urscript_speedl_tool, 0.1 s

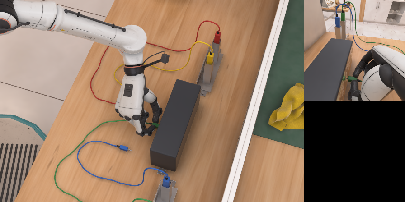R -22 1463 752, 45 86 -23, -47 1 -88, 0, tips 22 52 154, 26 80 157, 9 64 89, -15 62 79, -32 60 72. Base. Camera 2305, -2 86 50, 100 2 0

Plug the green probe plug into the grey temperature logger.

speedl(in_tool([0.016, -0.005, 0.009, 0.00, 0.00, 0.00]), a=5)
rq_move(255)
set_thumb([0.000, 0.000, 0.000])
set_index([0.000, 0.000, 0.000])
set_middle([0.000, 0.000, 0.000])
set_ring([0.000, 0.000, 0.000])
set_little([0.000, 0.000, 0.000])
set_base([0.000, 0.000, 0.00])
